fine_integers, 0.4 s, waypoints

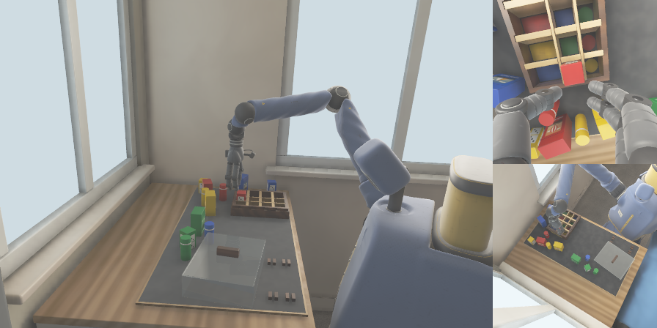R 729 -184 126, -2 0 -100, -24 97 1, 44, tips 0 -33 177, 15 32 178, -15 33 178. Base. Camera -16 1051 672, 47 -83 -30, -86 -50 4
72897,-18382,12629,3802,-30969,-47,4360,0,-3343,17657,1517,3217,17807,-1517,3317,17779,0,0,0

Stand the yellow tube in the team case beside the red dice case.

80020,-15186,14239,-4291,-31082,-66,4470,0,-3394,17575,1517,3190,17813,-1517,3284,17781,1,7,-2
